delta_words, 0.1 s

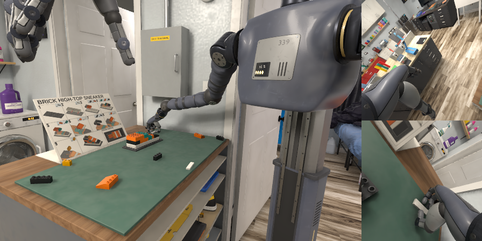R -169 365 1307, 9 96 26, -94 -1 35, 8, tips 17 31 106, 18 65 107, 6 44 74, -10 40 66, -22 39 60. L -126 -26 275, 0 100 0, 84 0 54, 96, tips 15 12 123, 21 -106 124, 4 -106 125, -13 -107 122, -28 -104 102. Base. Camera 371, 0 21 98, 100 -2 0

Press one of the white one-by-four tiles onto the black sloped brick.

R right 2 down 4 near 1 tipaway 0 close 4t500502500i500497500m500500500r500500500l500500499 L right 0 B500500500
